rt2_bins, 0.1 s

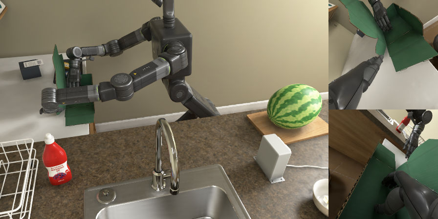R 542 -57 857, 1 0 -100, 18 98 0, 60, tips 15 9 125, 21 84 126, 4 84 125, -12 85 122, -27 87 109. L 640 284 888, 6 10 -99, -24 97 8, 30, tips 56 -104 75, 27 -143 97, 4 -154 102, -18 -145 97, -40 -123 85. Base. Camera 397 1416 1740, -20 -78 -59, -97 24 2

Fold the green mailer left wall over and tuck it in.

0 128 128 128 128 128 128 86 128 128 128 128 128 128 128 128 128 128 128 128 128 128 128 131 119 126 128 125 126 176 128 128 128 128 128 128 128 128 128 128 128 128 128 128 128 128 128 128
